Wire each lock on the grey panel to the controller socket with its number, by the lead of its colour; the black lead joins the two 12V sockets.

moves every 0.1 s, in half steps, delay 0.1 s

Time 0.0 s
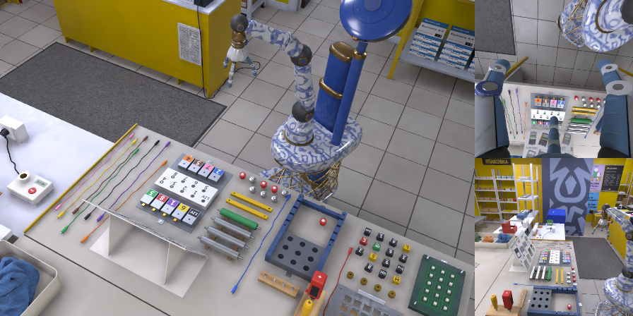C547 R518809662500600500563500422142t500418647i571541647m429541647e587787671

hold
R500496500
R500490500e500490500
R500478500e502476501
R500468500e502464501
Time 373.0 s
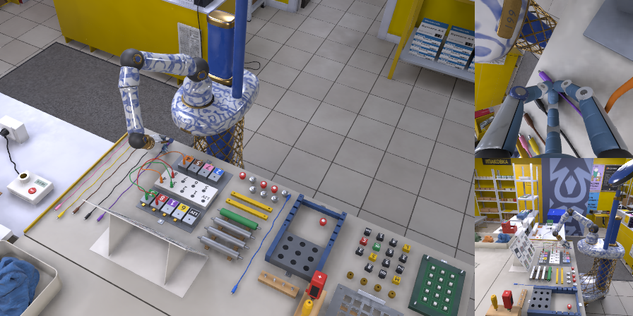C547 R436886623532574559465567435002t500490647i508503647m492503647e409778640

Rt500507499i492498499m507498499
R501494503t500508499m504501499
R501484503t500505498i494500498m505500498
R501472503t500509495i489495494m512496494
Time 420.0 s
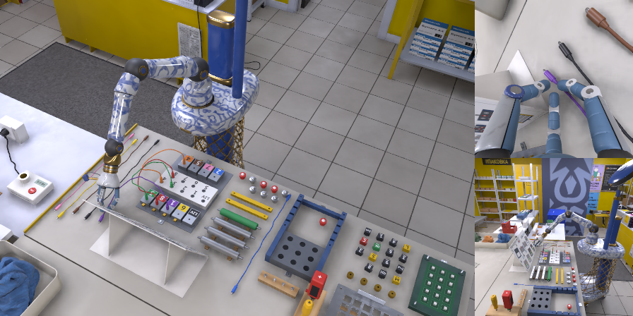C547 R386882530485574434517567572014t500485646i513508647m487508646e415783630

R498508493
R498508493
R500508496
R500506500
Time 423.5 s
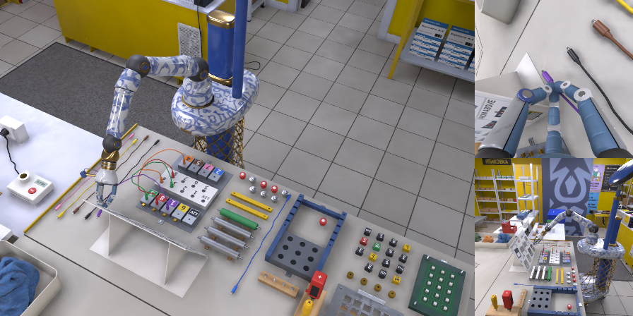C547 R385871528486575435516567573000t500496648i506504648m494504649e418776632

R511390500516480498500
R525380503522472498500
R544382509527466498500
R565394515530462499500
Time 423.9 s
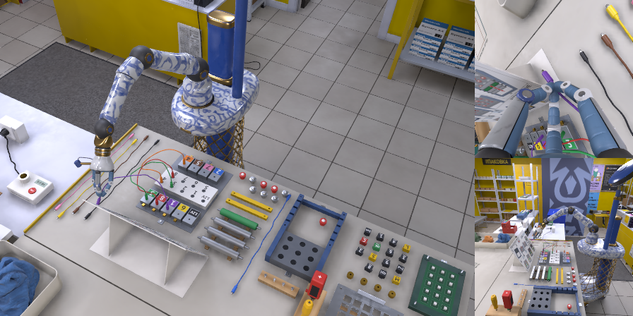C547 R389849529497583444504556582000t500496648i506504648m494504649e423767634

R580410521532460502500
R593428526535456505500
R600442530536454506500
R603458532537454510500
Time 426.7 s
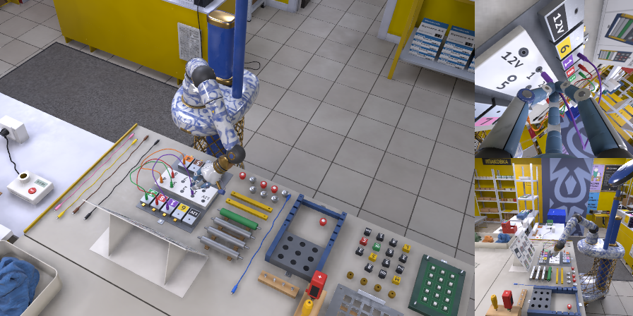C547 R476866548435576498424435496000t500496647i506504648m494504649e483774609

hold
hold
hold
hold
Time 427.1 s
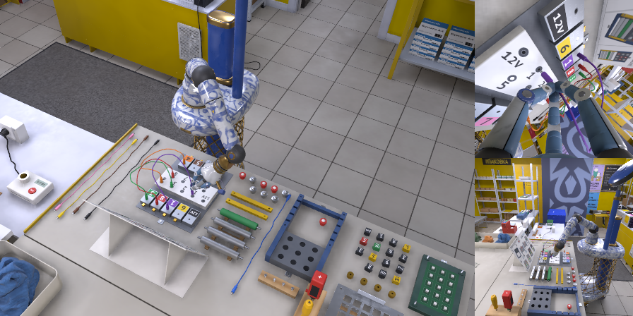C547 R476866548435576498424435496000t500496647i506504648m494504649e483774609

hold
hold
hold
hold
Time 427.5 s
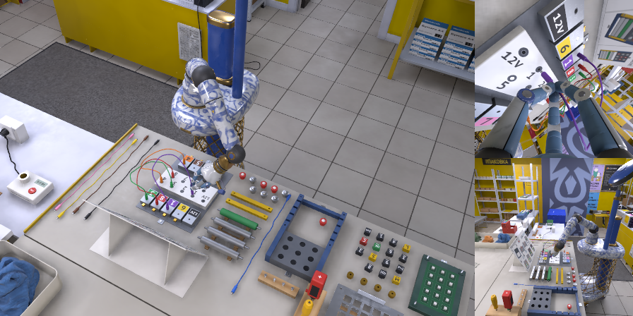C547 R476866548435576498424435496000t500496647i506504648m494504649e483774609

R500502500
R499504502
R499506502
R499504502
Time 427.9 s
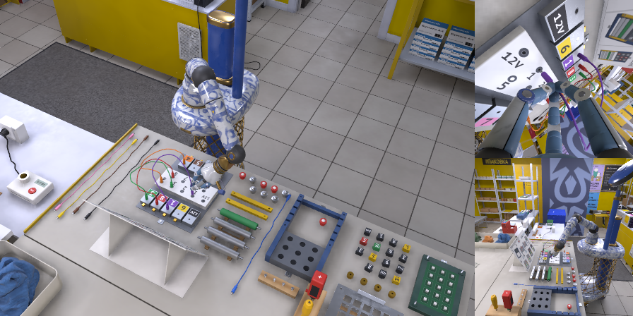C547 R476867548435576498424435496000t500496647i506504648m494504649e483774609

hold
hold
hold
hold
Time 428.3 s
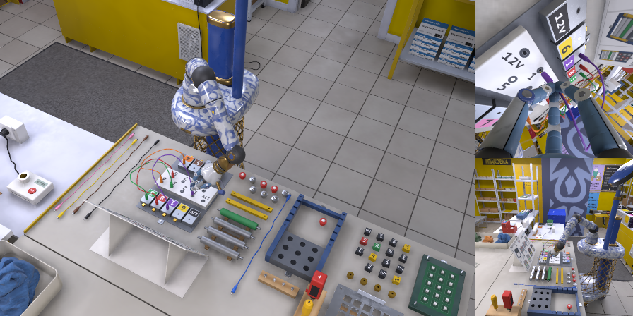C547 R476867548435576498424435496000t500496647i506504648m494504649e484775609

R502500501
R502502501
hold
R500502500
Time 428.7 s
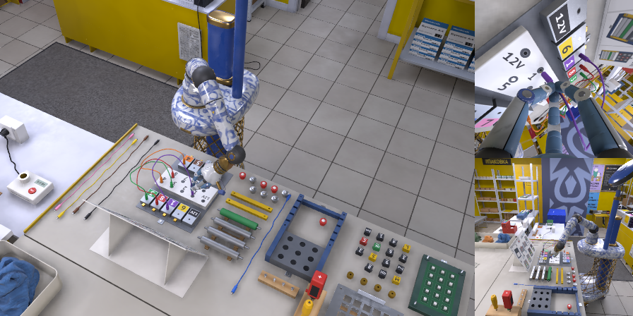C547 R477867548435576498424435496000t500496647i506504648m494504649e484775609

R500502500
hold
R498502499
R497502501
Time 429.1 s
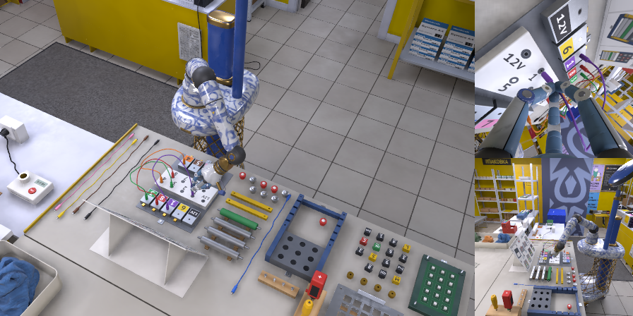C547 R477868548435576498424435496000t500496647i506504648m494504649e484775609

R499502502
hold
R500502500
hold
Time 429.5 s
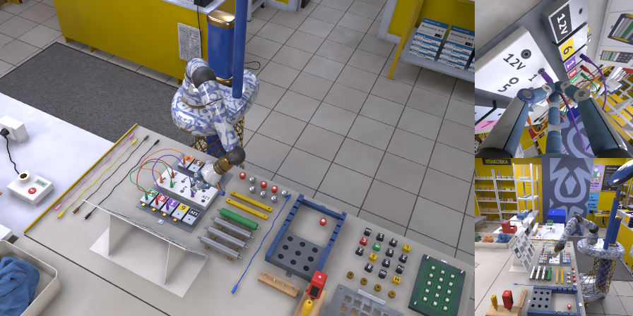C547 R477868548435576498424435496000t500496647i506504648m494504649e484775609

hold
R499502502
hold
R500504500
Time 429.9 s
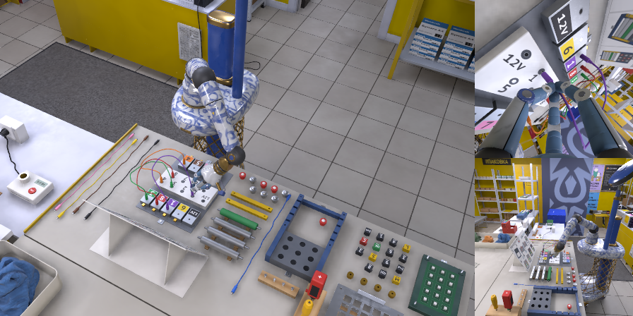C547 R476869548435576498424435496000t500496647i506504648m494504649e484775608

hold
R500504500
R500500500
hold
hold
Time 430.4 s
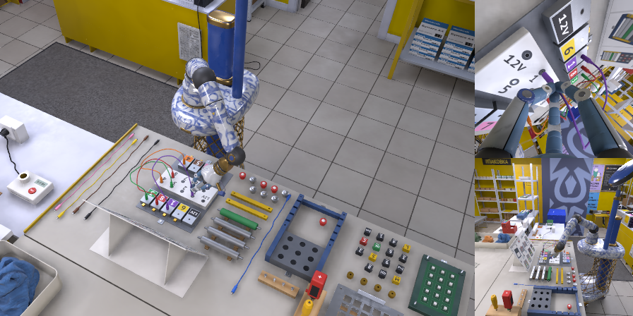C547 R477869548435576498424435496000t500496647i506505648m494505649e484776608

hold
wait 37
R499502502
R499504502
R499508502
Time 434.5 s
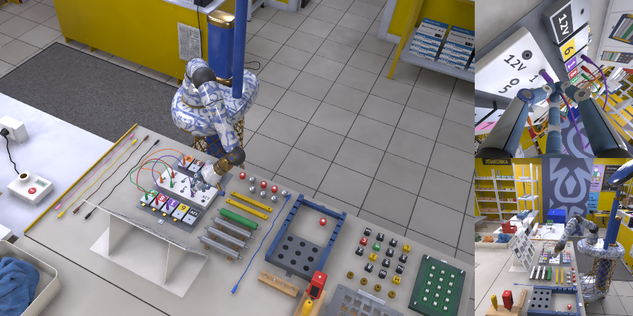C547 R477869548435576498424435496000t500496647i506505648m494505649e484775608

R499510502
R499512502
R499512502
Rt500509495i486490491m514490491
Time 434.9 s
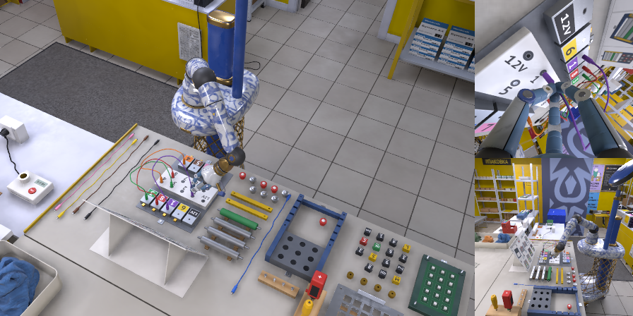C547 R477870548435576498424435496000t500498646i506506648m494505648e484776608

Rt500506497i490492494m511492493
hold
Rt500506497
hold
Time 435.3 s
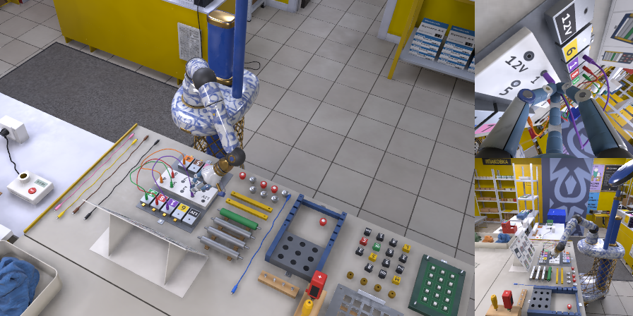C547 R477871549435576498424435496000t500497647i506508649m494507649e484776608

hold
hold
hold
hold
hold
hold
hold
hold
Ri490490493
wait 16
R500502500t500505497i491491494m510491494
R498498499499500497500t500499499i496494496m504494496
R496496500500500494500t500494499i502497497m499498497
R491494501501500487500t500492500i504499498m497500498
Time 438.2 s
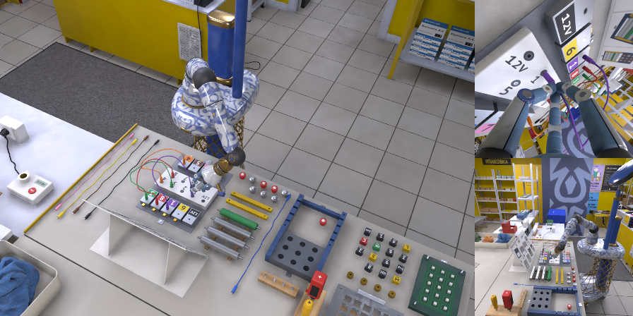C547 R477870548435576498424435496000t500496647i506507649m493506649e484776608

R489496500500500478500m497501498
R489496500501500470500
R491500501502500467500
R492500499500500466500
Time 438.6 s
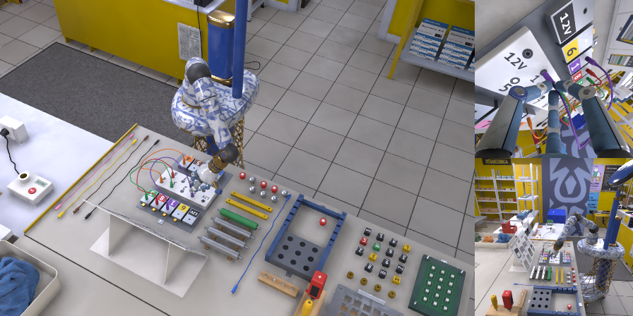C547 R475870549446584498416446496007t500488647i510506647m490505646e477771610

R494504500500500466500m500500501
R494504500500500466500
R494506500502502467500
R494506500502502467500
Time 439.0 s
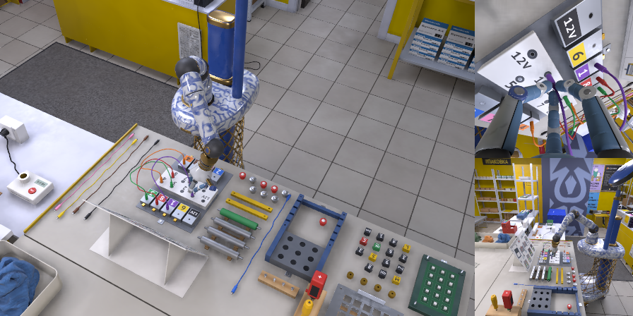C547 R474871549471596499404471496008t500488647i510506647m489506647e464768613

R494508500500500466500
R494508500500500468500
R496506500499500480500
R497502501501500492500
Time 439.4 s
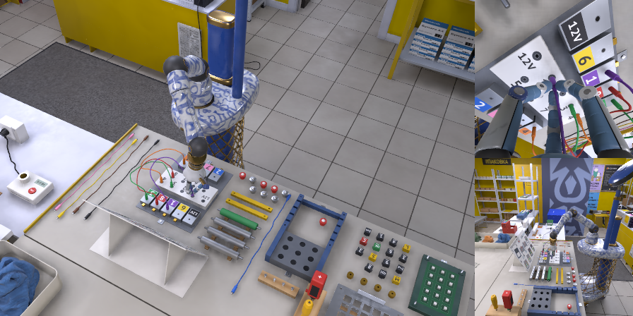C547 R474872548493600499400493496008t500488647i510506647m489506647e454768615

hold
Ri499500500m501500500
hold
hold
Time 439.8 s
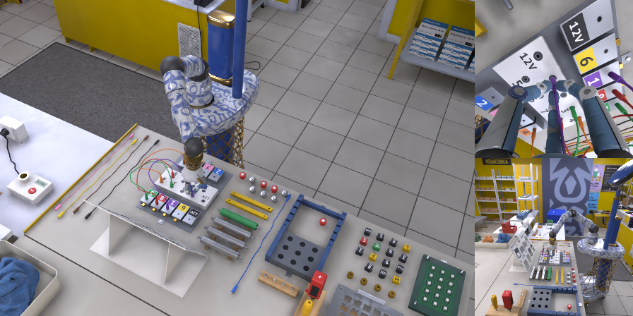C547 R474872548495600500400495496008t500488647i510506647m490506647e453768615

Rm501500499
Rt500504500
R503500499t500506500
R505502498t500502499i498499499m502499499
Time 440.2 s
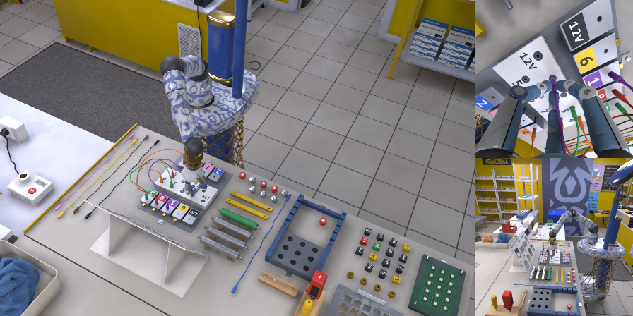C547 R474872549495600500400494496007t500489647i510506647m490506647e453768615

R503506497t500506497i491494496m509495496
R500510500m509494496e493508495
R500514500
R500518500t500505497
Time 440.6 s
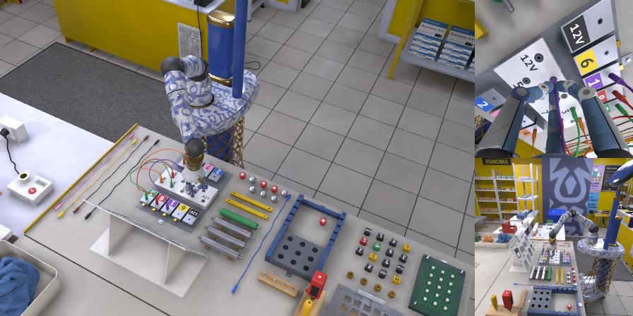C547 R474873548494600500400494496004t500491647i509505647m491505646e453769614

R500522500
R500520500
hold
hold
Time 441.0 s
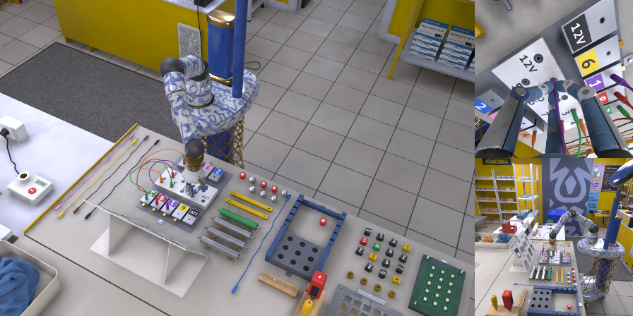C547 R474874548494600499400494496004t500491646i509505647m491505646e453770614

hold
R500508500
R500500500t500502499i496498498m504498498
R500498500t500497500i501501500m499501500
R500494500t500495500i504503500m497503500
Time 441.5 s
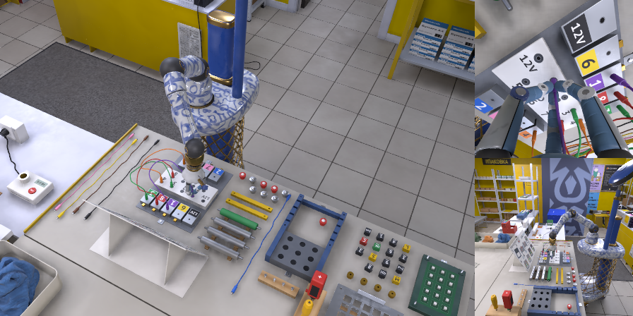C547 R474874548494600500400494496005t500490646i509505647m490505646e453769614

R504478500t500495500m497503500
R513460501i503502500m497502500
R530440501
R540426503500498500500m499500500
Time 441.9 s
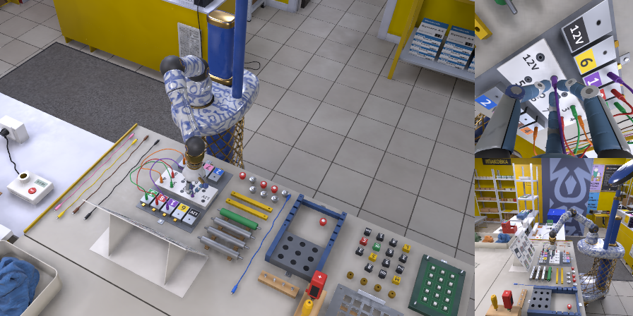C547 R476868548494600500400494496014t500485646i513507647m487508646e455766616

R527404502496494499500e505460532
R503388503493486495500
R479378505491476494500
R466380504490464498500
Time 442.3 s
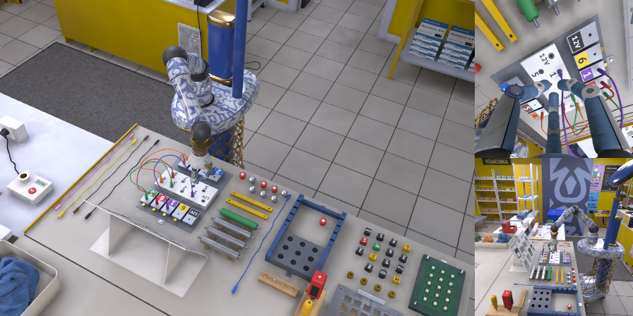C547 R480851549496600496400496491015t500485646i513508647m487507646e455759622

R445406504488450504500
R426436503488440508500
R411462502489434513500e457486545
R409476503491432518500e456492541
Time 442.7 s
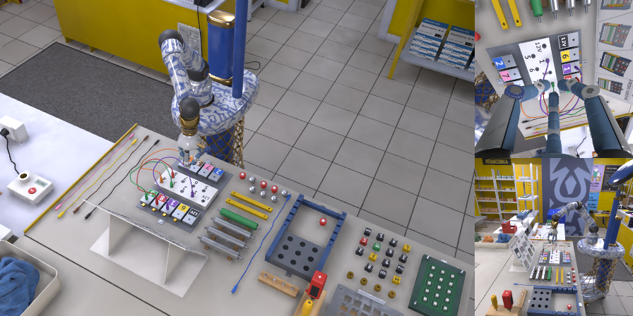C547 R468829549497599485412490454015t500485646i513508647m487507646e448749637

R409486503492432520500e459494538
R409490503491434522500e463494535
R408494500492434525500e461498534
R407498502494434526500
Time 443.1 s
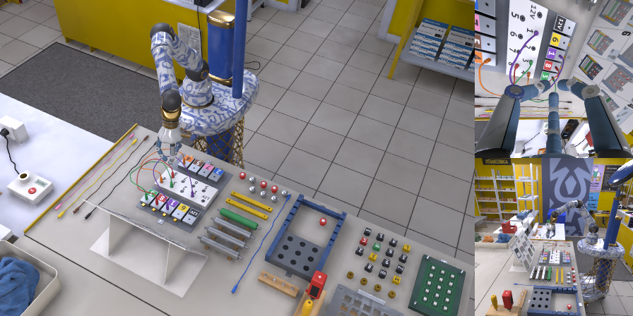C547 R448826549492597476445475420015t500485646i514508647m487507646e439749644

R409500501495434528500
R408504500497434529500
R408506500498436532500
R408510498500438532500
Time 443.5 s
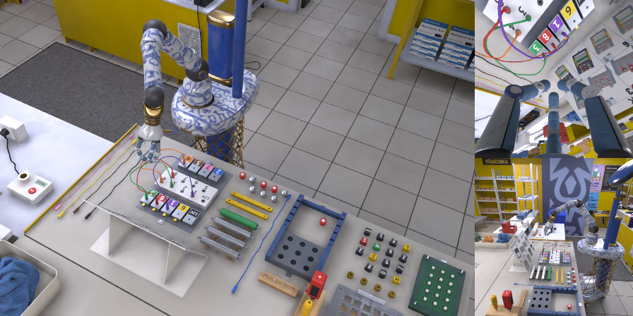C547 R431826549487594469487467406015t500485646i514508647m487507646e433750649

R410514499503438536500
R408516498505438536500e457526511
R408520498509440538500e456530509
R406524498511442539500
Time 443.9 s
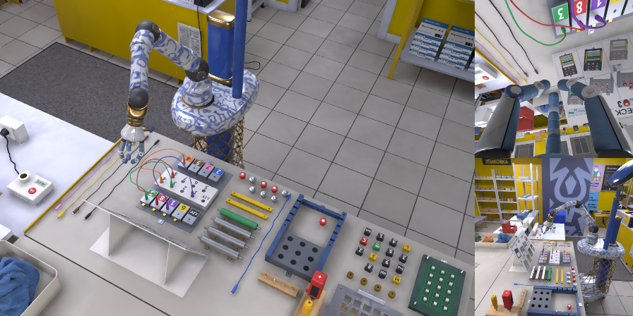C547 R412829549480591463537472411015t500485646i514508647m487507646e425754652

R410528495513444539500
R412532495514444540500
R412536495516446541500
R412538494519448540500
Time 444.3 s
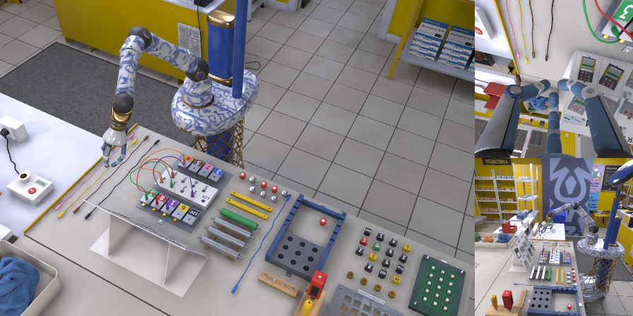C547 R390836548470587461578498437015t500485646i514508647m487507646e415762652

R412542494523448541500
R410544493524448542500e471548482
R410546493526448543500
R412548494527450541500
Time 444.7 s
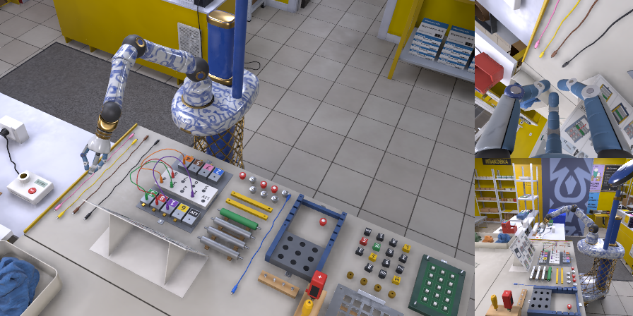C547 R371844547460583462591531472015t500485646i514508647m487507646e409772648

R417550491528452539500
R419556492530452540500
R422566491532452538500
R430578492531454536500
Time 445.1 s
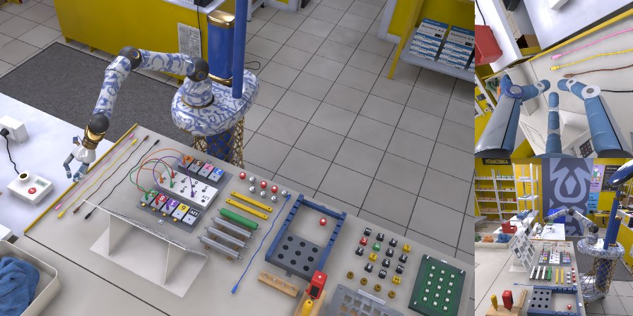C547 R353856546451579464582556513015t500485646i514508647m487507646e405784643

R450594491527458530500e485572473
R471604491522466521500e488574476
R488594493516474515500
R496572494511482511500
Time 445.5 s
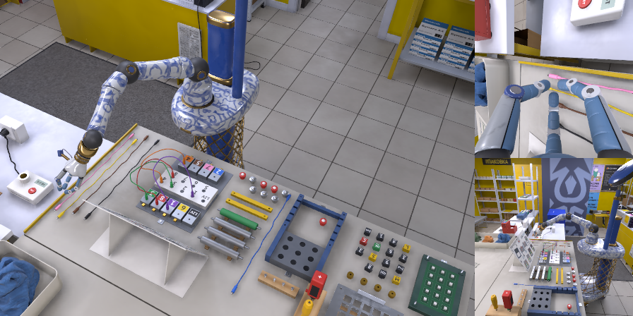C547 R343875544447577464563564545015t500485646i514508647m487507646e403798638

R499538497506490507500
hold
hold
hold
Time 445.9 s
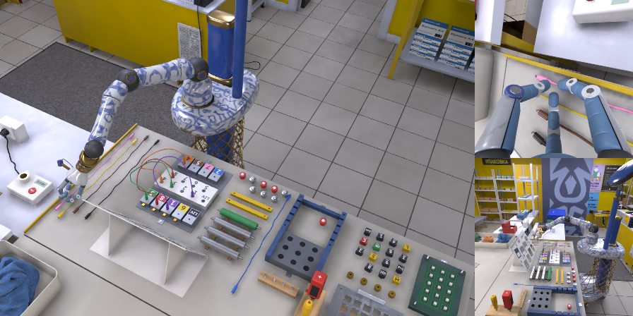C547 R343882544447576464557564551015t500485646i514508647m487507646e403801636

hold
R501500498
R497502497
R494504493500498500500
R492504493500496500500
R492502493500494500500
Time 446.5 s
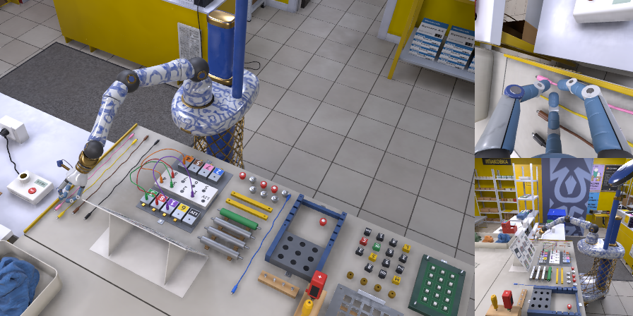C547 R342883543447576463557564552015t500485646i514508647m487507646e403803636

R492502493
R492504493500496500500
R494506493
R493506495
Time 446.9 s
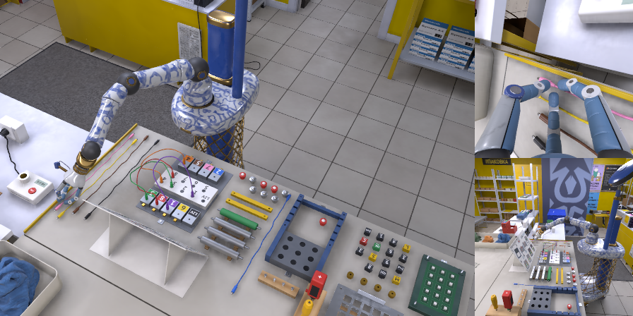C547 R341883542448577462555564553015t500485646i514508647m487507646e403805635

R495508496
R500500500
R500498500i500501500
hold
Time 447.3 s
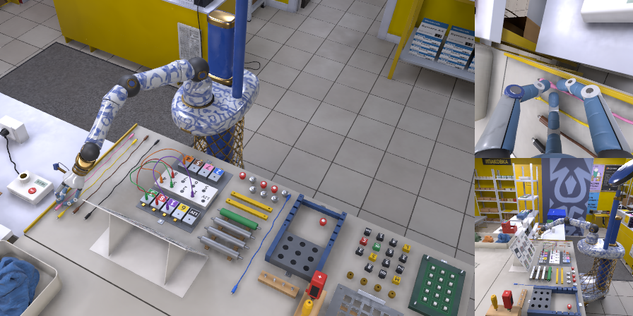C547 R340884541448577462555564554014t500485646i513507646m487507646e403806634

hold
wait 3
R500502500
R500504500
R500506500i501500501
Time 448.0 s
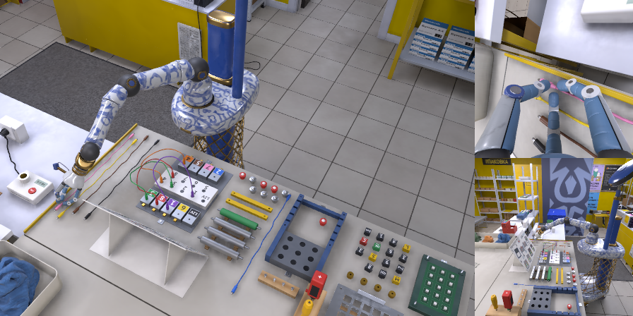C547 R340884541448577462555564554014t500485646i512507646m487507646e403806634

R498508499i501501501
R498498499
hold
Ri503503501
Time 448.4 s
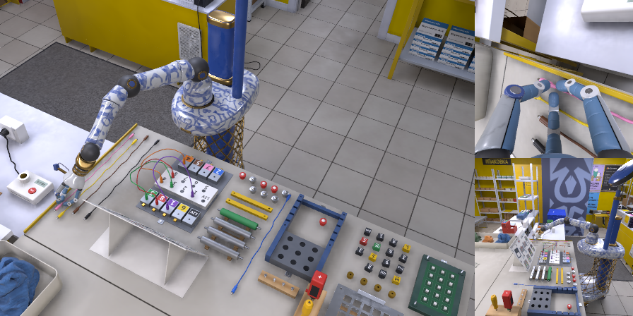C547 R340884541448577462555564554014t500485646i512507646m487507646e403807634

Ri502501501
Ri502501501
hold
R499502502t500503500i497499500m503499500
R499504502t500504500i496498500m504498500
R500506500t500504500i496498500m504498500
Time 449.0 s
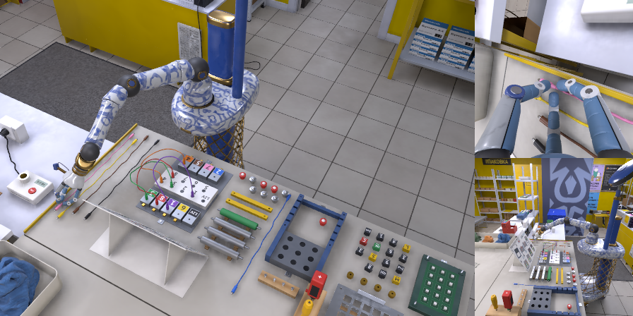C547 R340884541448577462555564554010t500487646i510506647m488507647e403806634

R500508500t500504500i496498500m504498500
R500506500t500504500i496498500m504498500
R500506500t500504500i496498500m504497500
Rt500505500i495497500m505498500
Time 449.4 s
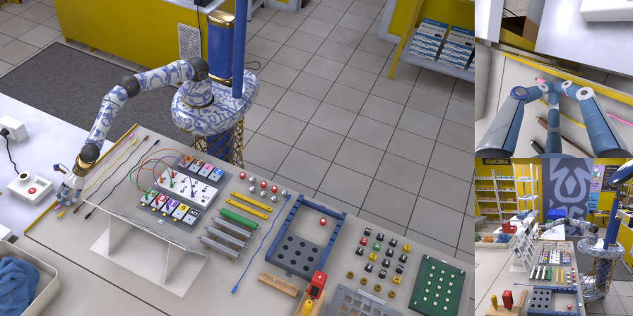C547 R340886541448577462555564554001t500491647i507504647m492504647e403807634

R498504499t500505500i494497500m505498500
R498500499t500506499i493497499m506498499
R500490500t500508499m507497499
R500476500t500508496i491495495m508496496
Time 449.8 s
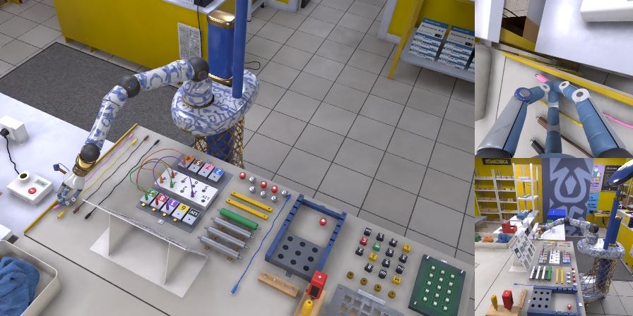C547 R340885541448577462555564554000t500492649i506504650m493503649e403807634

R500464500t500513493i484491490m515492491
R500458500t500517491i480488486m520489487
R498458499
R500462500
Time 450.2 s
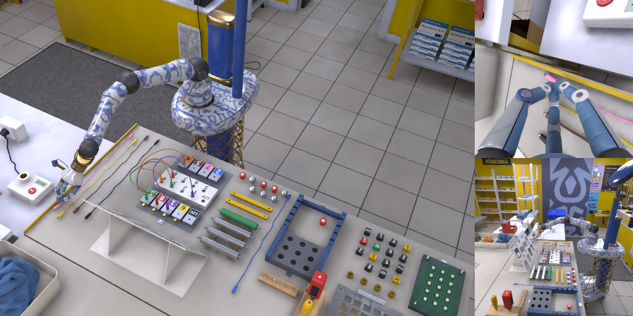C547 R340877541448576462555564554000t500494648i505504649m494504649e403802635

R500476500
Rt500502498i498498498m502498498
R500500500t500501498i499499498
Rm502498498
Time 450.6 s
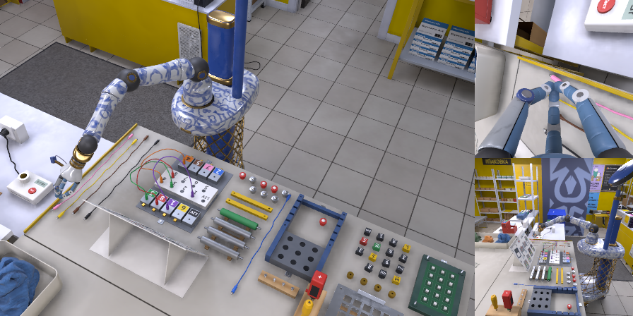C547 R340874541448577462555564554000t500493648i507504649m493504649e404800636

Ri497498497
Rt500504498i495497497m505497497
Rt500505497i494497496m506496496
hold
Rt500505497i493496496m506496496
R502502501500504500500
R509510506500518500500t500501499i498499498m502499498
R514522508500528500500t500494499i504502498m496502498
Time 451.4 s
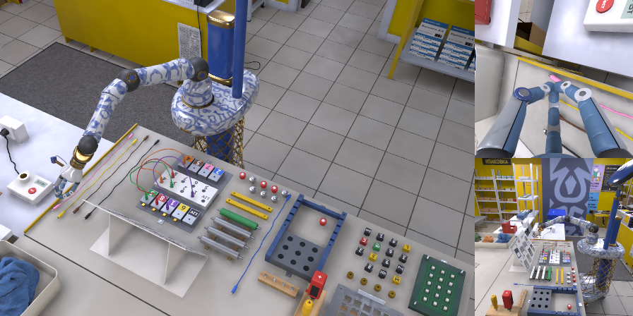C547 R340875541447577463556564552000t500493647i506504648m493504648e404800635

R516536508500530500500t500491499i507504499m493504499e517514474
R512538507499524502500t500493500e511522477
R507526505500514500500
hold
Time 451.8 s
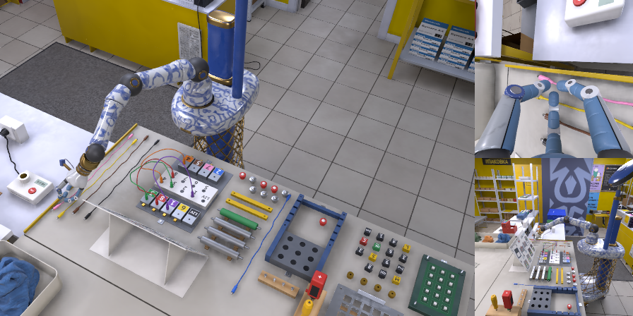C547 R343882543441576473565564540014t500485647i513508647m487507647e407803630

R499500502500502500500i501500500m500501500
Rm501500500
Rt500501500i500499500
hold
R494500498500498500500
